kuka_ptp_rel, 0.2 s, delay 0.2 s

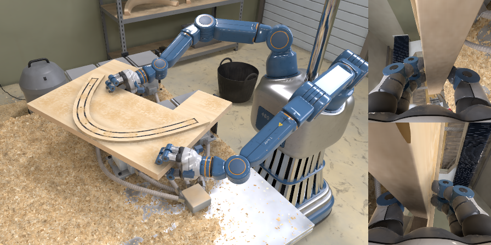R joints 45 69 55 75 -9 -24 -64, 776 -313 212, 99 2 -16, 16 1 99, 20, tips 0 -31 117, 15 11 113, -15 13 112. L joints 13 76 0 39 -96 -51 59, 794 138 202, 70 -71 -10, -7 7 -100, 20, tips 0 28 118, 16 -15 114, -15 -16 115. Torso joints 57. Camera 1101 742 855, -42 -68 -60, -85 53 1

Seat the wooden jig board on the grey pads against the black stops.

R: GRIP(4.9)
L: GRIP(28.5)
L: SET_thumb({thumb_x 0.0, thumb_y 3.0, thumb_z -0.3})
L: SET_index({index_x -0.4, index_y -5.2, index_z 0.7})
L: SET_middle({middle_x 0.0, middle_y -4.3, middle_z 0.3})
